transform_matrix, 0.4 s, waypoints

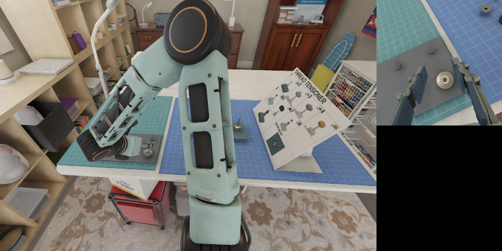R 484 -64 87, 42 -56 -72, -80 -60 1, 50. Base. Camera -13 84 615, 60 -45 -66, -60 -80 0
matrix: 0.436 -0.798 0.415 0.484 -0.567 -0.602 -0.562 -0.064 0.699 0.009 -0.715 0.087; gripper: 0.050
base: 0.000 0.000 0.000

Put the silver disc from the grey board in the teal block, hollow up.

matrix: 0.438 -0.798 0.414 0.480 -0.576 -0.603 -0.552 -0.062 0.690 0.004 -0.724 0.045
